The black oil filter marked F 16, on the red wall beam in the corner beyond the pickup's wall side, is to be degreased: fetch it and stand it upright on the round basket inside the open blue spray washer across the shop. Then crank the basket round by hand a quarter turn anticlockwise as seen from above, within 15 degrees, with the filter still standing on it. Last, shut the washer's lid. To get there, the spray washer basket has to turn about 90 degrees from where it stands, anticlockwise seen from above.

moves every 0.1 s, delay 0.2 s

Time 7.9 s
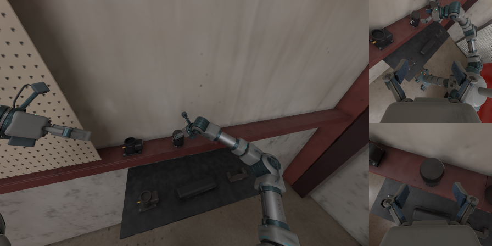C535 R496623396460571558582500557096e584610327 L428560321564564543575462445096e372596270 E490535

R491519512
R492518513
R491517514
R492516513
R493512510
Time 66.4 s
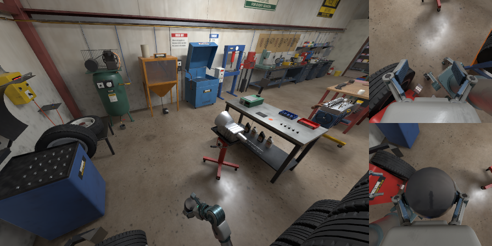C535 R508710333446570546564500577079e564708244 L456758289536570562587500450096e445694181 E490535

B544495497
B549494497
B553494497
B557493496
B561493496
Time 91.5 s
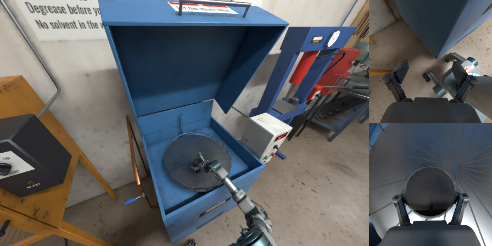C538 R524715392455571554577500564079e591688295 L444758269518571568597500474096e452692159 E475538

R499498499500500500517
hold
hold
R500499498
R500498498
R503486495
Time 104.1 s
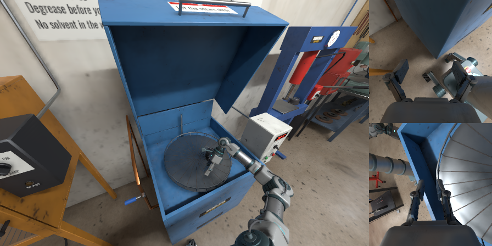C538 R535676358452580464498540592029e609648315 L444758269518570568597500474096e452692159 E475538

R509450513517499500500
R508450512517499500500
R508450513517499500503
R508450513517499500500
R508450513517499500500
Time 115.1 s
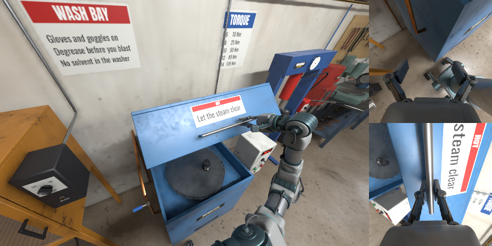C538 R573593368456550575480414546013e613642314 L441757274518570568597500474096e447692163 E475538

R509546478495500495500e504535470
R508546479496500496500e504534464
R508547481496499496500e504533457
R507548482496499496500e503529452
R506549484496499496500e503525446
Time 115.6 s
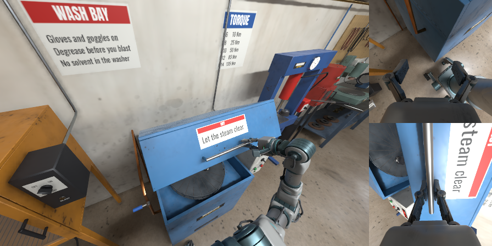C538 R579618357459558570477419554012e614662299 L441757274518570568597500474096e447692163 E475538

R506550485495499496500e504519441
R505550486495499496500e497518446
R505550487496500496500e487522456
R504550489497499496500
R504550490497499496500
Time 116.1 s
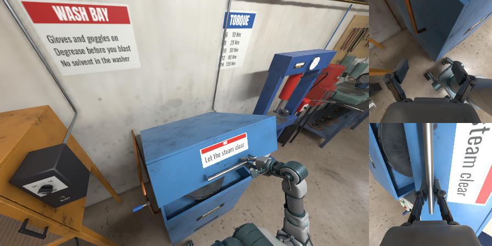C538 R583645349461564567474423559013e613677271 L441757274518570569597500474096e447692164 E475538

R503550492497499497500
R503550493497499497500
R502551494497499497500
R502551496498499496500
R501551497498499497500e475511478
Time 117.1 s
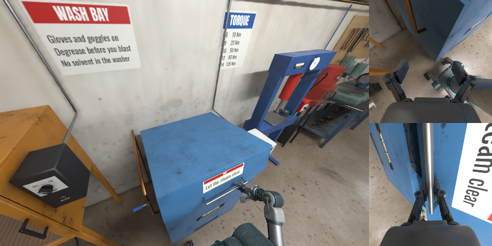C538 R586702343464570562472429564013e587695239 L442758275518570569597500474096e447692164 E475538

R498543505e487505499
R498535505e490505502
R498526504e493504503
R499519503e495503502
R499515503
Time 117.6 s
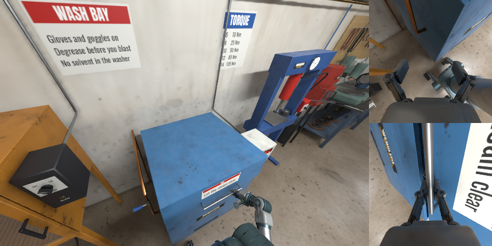C538 R584727345464570561471429565012e578699237 L442757274518570569597500474096e447692164 E475538

R499513502
R499512502
R499511502
R499507501
hold
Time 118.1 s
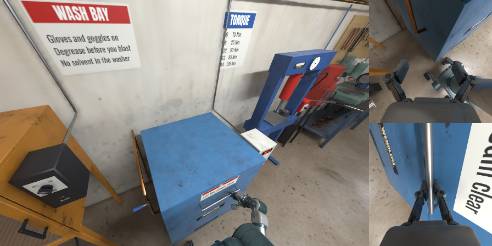C538 R584737347464570561471429565012e576700239 L442757274518570569597500474096e447692164 E475538

R500501500
hold
R500499500500500500500
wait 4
R500499499500500499519
R501500499500499498500
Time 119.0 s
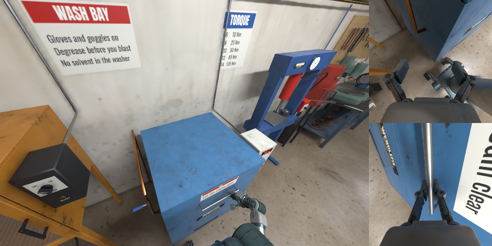C538 R584738347464570561472429565012e576700239 L442757274518570569597500474096e447692164 E475538

hold
R498499502
hold
R498498501
R501494496
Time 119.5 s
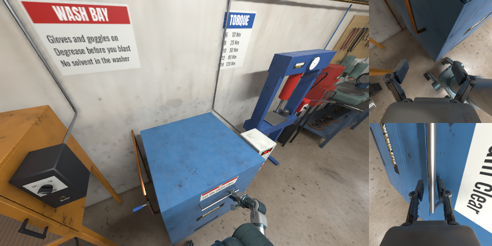C538 R584739347464571561470430564031e576700239 L441757275518570569597500474096e447692164 E475538

R505486489
R509480482500500500508
R512478475e504491479
R514478471500500500516
R514480471
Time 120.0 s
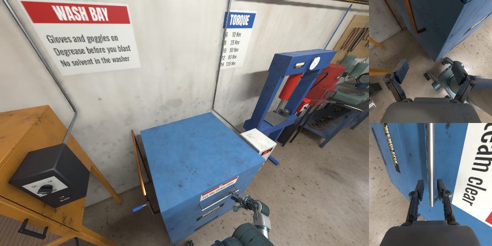C538 R585735344465571561470430564031e578698235 L441757274518570569597500474096e447692164 E475538

R512484474500500500511
R510488479
R507491485
R503495493
hold
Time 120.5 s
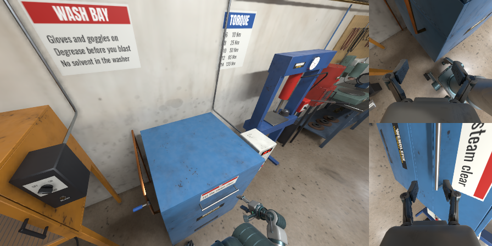C538 R593725330465571561470430565058e580692223 L441757275518570569597500474096e447692164 E475538

hold
hold
hold
R499499502
hold
hold
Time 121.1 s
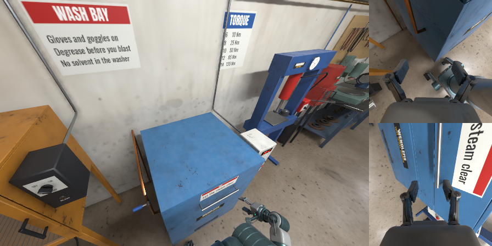C538 R594724327465571561470430565058e580691222 L441757275518570569597500474096e447692164 E475538

hold
hold
hold
hold
hold
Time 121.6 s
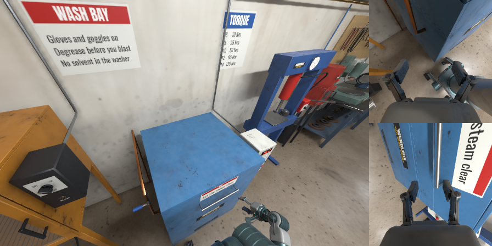C538 R594724327465571561470430565058e580691222 L441757275518570569597500474096e447692164 E475538

hold
hold
hold
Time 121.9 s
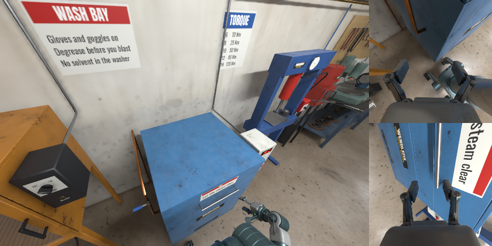C538 R594724327465571561470430565058e580691222 L441757275518570569597500474096e447692164 E475538

hold
hold
hold
hold
hold
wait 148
done
